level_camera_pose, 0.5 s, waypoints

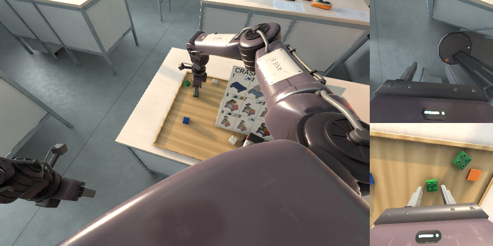R 67 627 594, -1 100 -1, 11 1 99, 48. L -332 511 54, 0 100 0, 99 0 -15, 74. Base. Head -30 59. Camera 680, 0 86 51, 100 0 0
R517657398499600499511501599048 L417628264500600500599500485074 B500500500 E500500

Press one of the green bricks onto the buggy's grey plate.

R517663398499600500510500599019
